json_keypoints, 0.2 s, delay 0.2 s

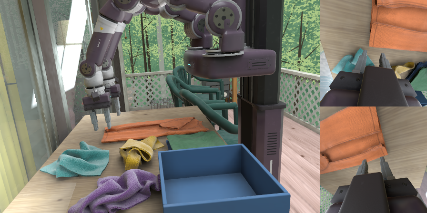R 477 -61 81, -6 -1 -100, 99 -9 -6, 38. L 498 92 77, -6 1 -100, -100 0 6, 39. Base. Camera 304 992 373, -3 -97 -26, -100 5 -8
{"right": {"points": [484.8, -60.5, 201.2, 448.3, -58.8, 83.3, 506.3, -63.8, 79.7]}, "left": {"points": [504.4, 91.4, 196.8, 468.3, 92.1, 78.6, 527.1, 92.3, 75.3]}, "base": [0.0, 0.0, 0.000]}

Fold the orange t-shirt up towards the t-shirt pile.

{"right": {"points": [516.6, -64.9, 188.6, 477.8, -64.7, 71.4, 535.9, -64.7, 66.6]}, "left": {"points": [510.4, 70.5, 183.8, 471.3, 70.3, 66.5, 529.9, 70.6, 61.8]}, "base": [0.0, 0.0, 0.001]}
